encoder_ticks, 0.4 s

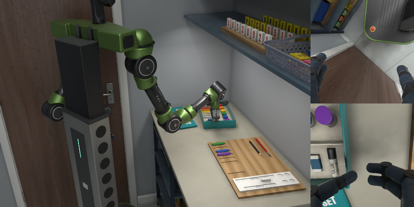R joints 15 18 96 34 -94 124, 583 -300 927, -2 -3 -100, -65 -75 4, 15, tips 0 -17 130, 12 15 131, -12 16 130. L joints 1 -48 125 0 -104 -1, 128 221 768, 21 0 -98, -98 0 -21, 126, tips 0 75 145, 12 -74 147, -12 -74 147. Torso joints 652. Base. Camera -924 -1322 1857, 64 65 -41, 70 -72 -4
2222,2249,3144,2432,974,3463,15,0,-17,130,12,15,131,-12,16,130,2057,1498,3470,2044,859,2038,126,0,75,145,12,-74,147,-12,-74,147,652,0,0,2048

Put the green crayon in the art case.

2400,2171,3252,2478,830,3321,15,0,-17,130,12,16,131,-12,17,131,2057,1498,3470,2044,859,2038,126,0,75,145,12,-74,147,-12,-74,147,652,0,0,2048
